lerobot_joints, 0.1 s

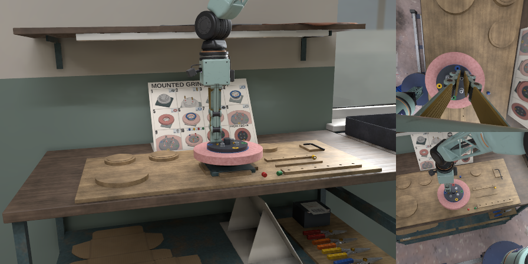R joints -36 31 108 0 41 -46, 606 424 119, 0 0 -100, 99 -14 0, 11. Torso joints 25. Base. Camera -510 732 381, 95 -21 -21, -23 -97 -3
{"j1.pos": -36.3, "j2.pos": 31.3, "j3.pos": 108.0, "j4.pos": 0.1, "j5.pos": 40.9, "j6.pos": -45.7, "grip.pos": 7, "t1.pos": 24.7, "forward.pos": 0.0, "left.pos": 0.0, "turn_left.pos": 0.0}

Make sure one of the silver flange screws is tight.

{"j1.pos": -36.0, "j2.pos": 31.4, "j3.pos": 107.8, "j4.pos": 0.1, "j5.pos": 40.9, "j6.pos": -25.0, "grip.pos": 0, "t1.pos": 24.7, "forward.pos": -0.1, "left.pos": 0.0, "turn_left.pos": 0.0}
